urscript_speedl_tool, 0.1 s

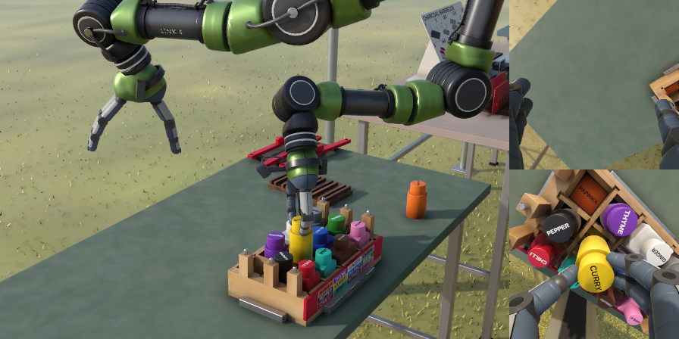R 84 605 1178, 0 100 3, -15 -3 99, 26, tips 0 -22 145, 12 21 146, -12 22 147. L -221 437 1169, -16 99 5, 97 15 19, 126, tips 0 75 145, 12 -74 147, -12 -74 147. Base. Camera 1529, 0 39 92, 100 1 0

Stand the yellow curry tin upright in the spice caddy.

speedl(in_tool([0.002, -0.006, 0.068, 0.00, 0.00, 0.00]), a=5) # right
rq_move(232) # right
set_thumb([0.000, 0.000, 0.000]) # right
set_index([0.000, 0.000, 0.000]) # right
set_middle([0.000, 0.000, 0.000]) # right
speedl(in_tool([0.000, 0.000, 0.000, 0.00, 0.00, 0.00]), a=5) # left
rq_move(0) # left
set_thumb([0.000, 0.000, 0.000]) # left
set_index([0.000, 0.000, 0.000]) # left
set_middle([0.000, 0.000, 0.000]) # left
set_base([0.000, 0.000, 0.00])
